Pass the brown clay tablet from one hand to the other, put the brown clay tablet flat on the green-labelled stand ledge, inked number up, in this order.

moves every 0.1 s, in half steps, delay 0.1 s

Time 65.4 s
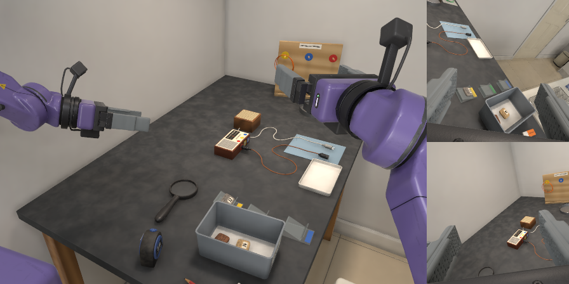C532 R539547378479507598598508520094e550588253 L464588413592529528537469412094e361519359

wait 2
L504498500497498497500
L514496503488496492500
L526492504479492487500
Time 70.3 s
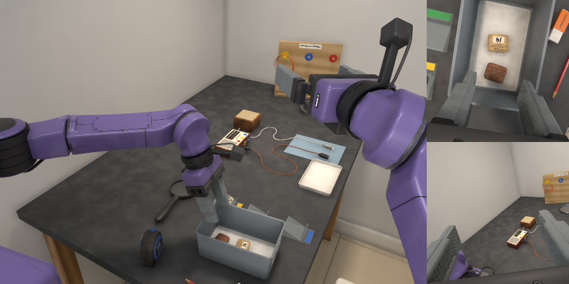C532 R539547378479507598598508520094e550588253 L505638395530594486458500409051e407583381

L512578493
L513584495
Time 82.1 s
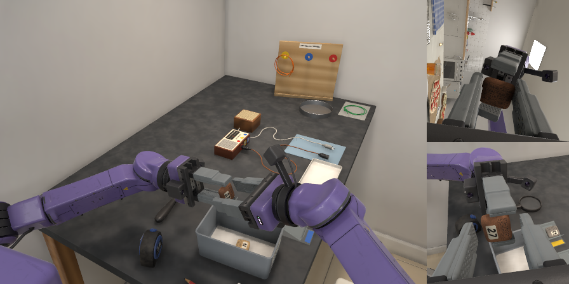C532 R508609378433540563563485577052e553582260 L510608379582482446485402509038e390626372

R498500501500500500460
R500500500500500500460
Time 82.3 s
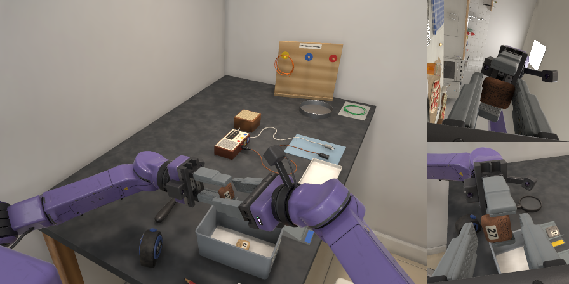C532 R508609378433540563563485577052e553582261 L510608379582482446485402509038e390626372

R500500500500500500460
R500500500500500500469
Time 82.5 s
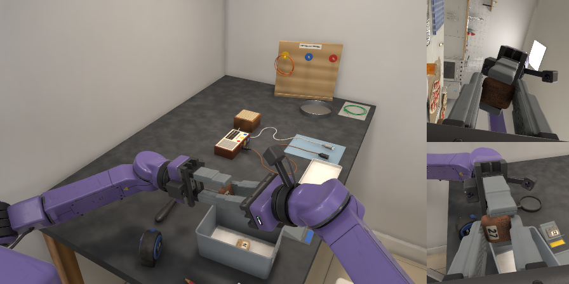C532 R508609378433540563562485577030e553582261 L510608379582483446485402509038e390626372

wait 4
L499498498500500500526
hold
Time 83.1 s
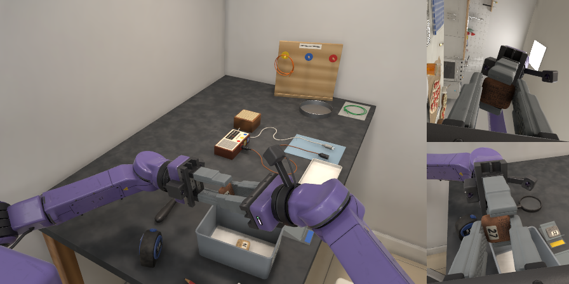C532 R508609378433540563563485577030e553582261 L510608379582483446485402509045e390626372

hold
hold
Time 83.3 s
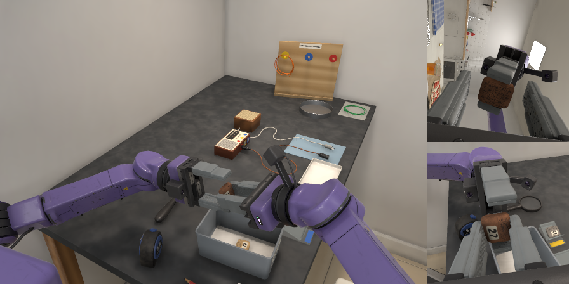C532 R508609378433540563563485577030e553582261 L510608379582483446485402509064e389626372

R500498500 L493502505
R503498497 L485504511
R508498499497500499500 L469506519
